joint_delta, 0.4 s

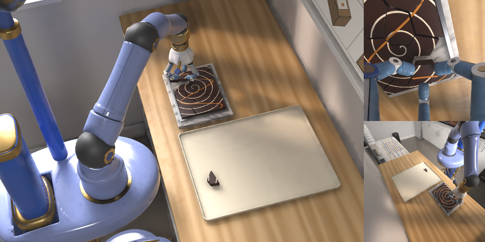R joints -41 50 13 80 -12 51 -70, 424 414 899, 0 0 -100, -59 81 0, 33, tips 0 -25 132, 22 12 132, -21 11 132. Torso joints 578. Base. Camera 118 -1040 2428, 12 63 -77, 96 -28 -8

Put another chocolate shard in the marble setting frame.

R507523501494508482506485t500505497i491494494m508497496 B500500500
